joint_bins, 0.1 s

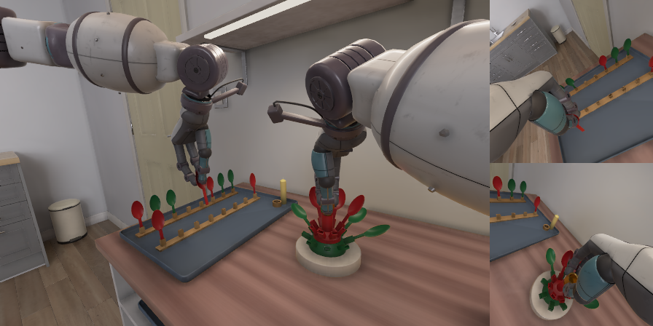R joints 95 26 -64 101 47 -79 41, 784 51 128, 0 0 -100, 91 42 0, 17, tips 22 39 153, 34 76 154, 9 76 154. L joints 142 53 -117 112 85 -101 148, 669 323 168, 0 -15 -99, 5 -99 15, 0, tips 22 -50 152, 34 -62 155, 8 -63 153. Torso joints 413. Base. Camera 348 -146 323, 70 68 -23, 68 -73 -7

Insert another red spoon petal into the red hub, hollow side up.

127 128 128 128 128 129 128 4 128 128 128 128 128 128 128 128 128 125 121 132 120 134 135 128 0 128 128 128 128 128 128 128 128 128 129 128 128 128
